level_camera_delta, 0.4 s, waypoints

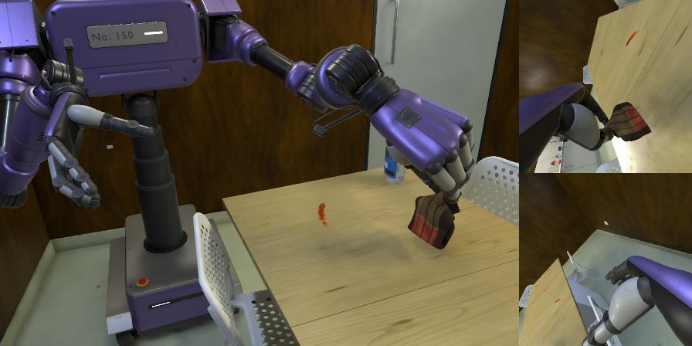R -336 296 810, 87 40 -30, -45 37 -81, 168, tips 26 -19 216, 37 182 218, 7 183 219, -22 184 213, -49 181 180. L 385 392 750, 56 80 20, -32 -1 95, 0, tips 25 -68 216, 28 -97 218, 11 -78 109, -18 -75 98, -39 -73 89. Camera 1272, -2 40 92, 100 6 0

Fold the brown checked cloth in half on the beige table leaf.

R501499501500500500500t500500500i500500500m500500500r500500500l500500500 L535557499497501498500t504471489i505529488m500500500r500499500l501500500
